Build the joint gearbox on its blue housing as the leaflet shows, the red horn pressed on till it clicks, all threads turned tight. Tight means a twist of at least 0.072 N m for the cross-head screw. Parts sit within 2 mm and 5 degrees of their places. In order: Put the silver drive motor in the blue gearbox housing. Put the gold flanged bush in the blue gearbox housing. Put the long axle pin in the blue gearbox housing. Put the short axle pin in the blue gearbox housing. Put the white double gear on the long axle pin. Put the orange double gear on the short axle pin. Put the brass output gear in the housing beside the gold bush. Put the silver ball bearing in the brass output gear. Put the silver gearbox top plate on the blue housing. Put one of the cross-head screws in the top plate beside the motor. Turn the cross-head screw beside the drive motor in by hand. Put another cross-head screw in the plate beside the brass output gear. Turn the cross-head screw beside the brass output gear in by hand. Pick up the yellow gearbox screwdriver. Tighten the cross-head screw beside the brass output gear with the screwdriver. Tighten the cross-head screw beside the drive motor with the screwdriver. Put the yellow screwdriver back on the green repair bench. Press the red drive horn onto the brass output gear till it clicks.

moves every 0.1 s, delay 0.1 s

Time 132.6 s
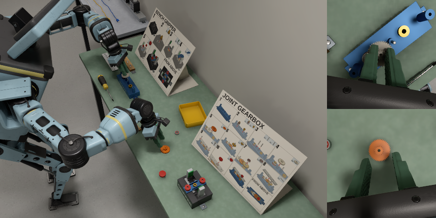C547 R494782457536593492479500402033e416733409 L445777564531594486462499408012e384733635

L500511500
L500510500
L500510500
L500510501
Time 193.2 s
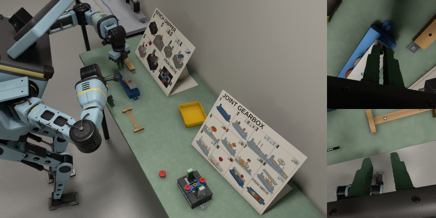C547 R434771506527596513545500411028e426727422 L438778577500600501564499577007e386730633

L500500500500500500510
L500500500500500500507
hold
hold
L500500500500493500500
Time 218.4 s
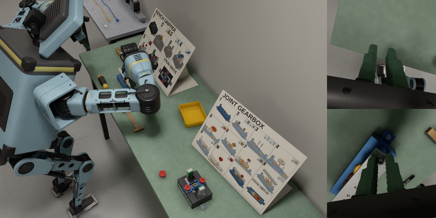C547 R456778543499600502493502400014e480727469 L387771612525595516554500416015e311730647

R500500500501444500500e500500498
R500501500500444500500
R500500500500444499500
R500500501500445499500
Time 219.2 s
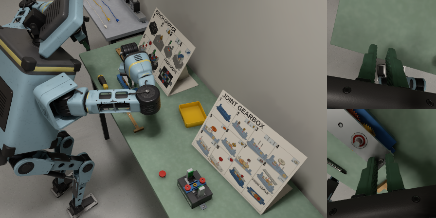C547 R456778543499600502600501502014e480728469 L387771612525595516554500416015e311730647

R500500500501444499500e500498498
R500500500501444499500
R500500500500444499500
R500500500500444500500
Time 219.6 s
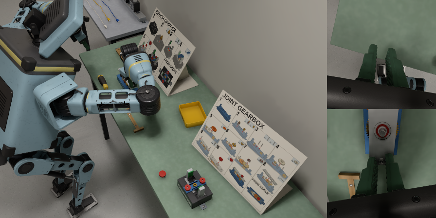C547 R456778543500600503566498575014e480729469 L387771612525595516554500416015e310730647

R500500500500444500500
R500500500500445499500e500499500
R500500500500444499500
R500500500500444499500
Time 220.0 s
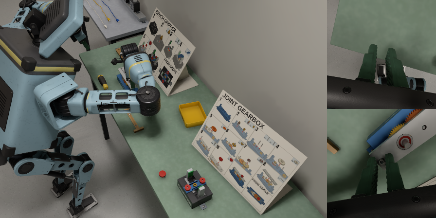C547 R456778543500600503489497599014e480730469 L387771612525595516554500416015e310730647

R500501500500444500500
R500500500500444500500
R500499500500444499500e500499501
R500500500500444499500
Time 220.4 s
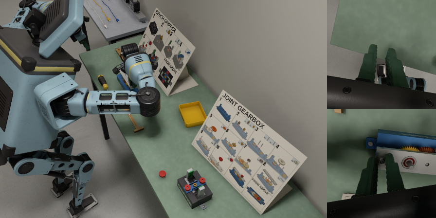C547 R456778543499600503419498559014e480731469 L387771612525595516554500416015e310730647

R500500500500444499500
R500500500500448499500e500499500
R500500500500467500500
R500500500500488500500
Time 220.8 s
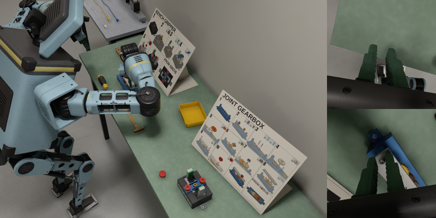C547 R456778543499600502401500486014e480731469 L387771612525595516554500416015e311730647

hold
hold
R500500500500500500486
hold
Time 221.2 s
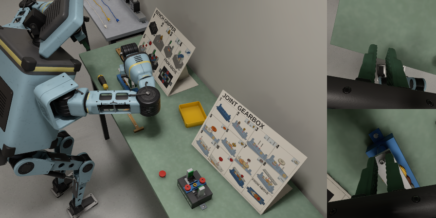C547 R456778543499600502402500482014e480730469 L387771612525595516554500416015e311730647

hold
hold
R501500500500513500500
R501500500500535500500
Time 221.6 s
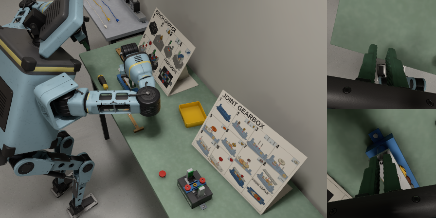C547 R456778543499600502401500484008e480730469 L387771612525595516554500416015e311730647

R501500500500550500500
R501500500500556501500e500497499
R501500500500557501500
R501500500500557501500
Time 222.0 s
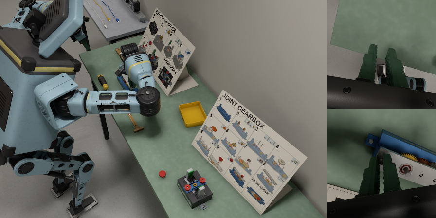C547 R456778543499600502415498553008e480730469 L387771612526595516554500416015e311730647

R501500500500556500500
R501500500500556500500e500497500
R501500500500557500500
R501500500500557501500
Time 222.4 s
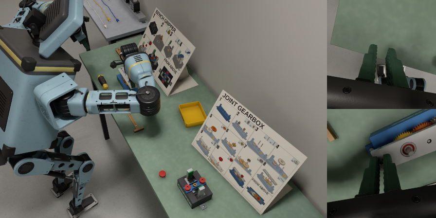C547 R456778543499600503482497598008e480730469 L387771612525595516554500416015e311730647

R501500499500556501500e500498498
R501500499500556501500
R501500499499556500500
R501500499499556500500
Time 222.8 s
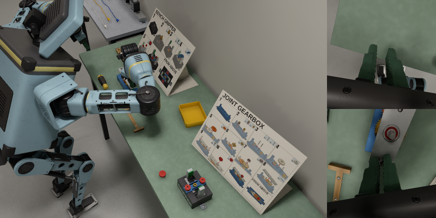C547 R456778543499600503561498579008e480729469 L387771612525595516554500416015e311730647

R501500499499556500500e500497501
R501500499500557501500
R501500499500557501500
R501500499499556501500e500497500
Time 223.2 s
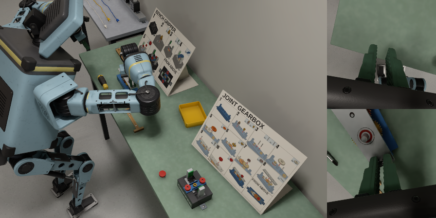C547 R456778543499600503600501509008e480729469 L387771612525595516554500416015e311730647

R501500499499556500500
R501500499499556500500
R501500499500557500500
R500500499500556501500e500496498
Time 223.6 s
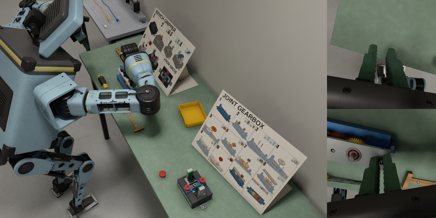C547 R456778543499600503573502432008e480729469 L387771612525595516554500416015e310730647

R500500499500556501500
R500500499499556501500
R500500499499556501500
R500500499499556501500e500497500
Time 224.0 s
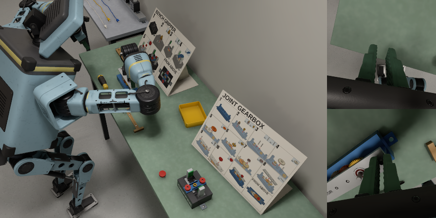C547 R456778543499600503499503400008e480728469 L387771612525595516554500416015e311730647

R500500499500556500500
R500500500500556500500
R500500500499543501500
R500500500500521501500
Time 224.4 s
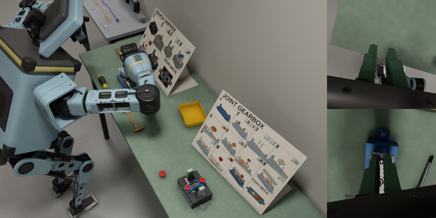C547 R456778543500600503427502432008e480727469 L387771612525595516554500416015e311730647

R500500500500506500500
hold
hold
R500500500500499500510
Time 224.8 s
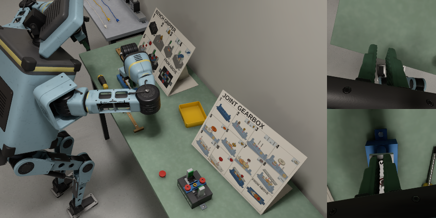C547 R456778543499600502420501440008e480727469 L387771612525595516554500416015e311730647

R501500500500500500506
R500500500500500500500
R500500500
R500500500500487500500
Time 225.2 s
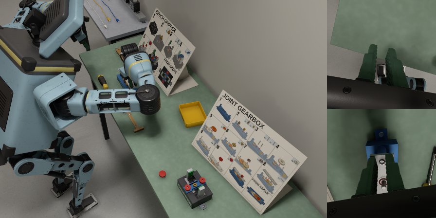C547 R456778543499600502420501440014e480727469 L387771612525595516554500416015e311730647

R500500500500466500500e500497499
R500500500500450500500
R500500500500445499500
R500500500500444499500
